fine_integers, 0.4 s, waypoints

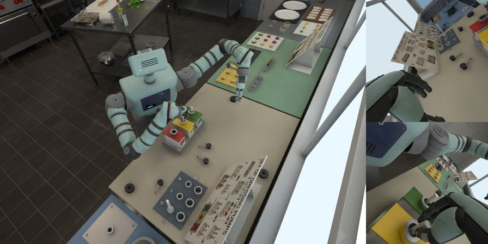R 334 78 164, -3 5 -100, -43 90 6, 6, tips 13 29 104, 20 47 105, 5 47 106. L 412 380 250, 0 0 -100, -82 58 0, 46, tips 13 -10 104, 20 -68 106, 5 -68 105. Base. Camera 1020 -205 1019, -59 24 -77, 45 89 -7
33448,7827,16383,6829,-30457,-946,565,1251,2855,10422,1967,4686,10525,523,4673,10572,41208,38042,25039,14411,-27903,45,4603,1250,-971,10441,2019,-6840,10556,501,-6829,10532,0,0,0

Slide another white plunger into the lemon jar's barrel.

33456,7834,16542,6829,-30454,-949,1196,1260,2612,10434,1976,5096,10530,520,5061,10572,41199,38036,25046,14415,-27909,30,4590,1257,-964,10442,2017,-6854,10557,496,-6813,10499,1,-1,2
